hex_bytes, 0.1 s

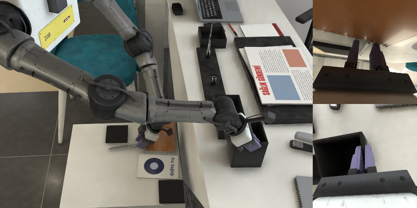R 303 846 747, 63 78 1, 2 0 -100, 6. L -62 1212 1080, -52 85 -7, 13 0 -99, 26. Base. Camera 1707, 0 67 74, 100 -1 0

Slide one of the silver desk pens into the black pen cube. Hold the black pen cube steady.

800800800800800800FFF8008008008017F8800FFF800800800
